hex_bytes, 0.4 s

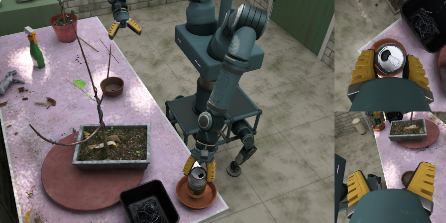R -175 794 1317, 24 54 -81, -96 3 -26, 87. L 119 965 696, -19 84 -51, -94 0 35, 58. Camera 1086, 1 69 72, 100 -1 0

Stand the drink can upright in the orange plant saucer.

80080080080080080000A7967FB89A80B7F97FD127
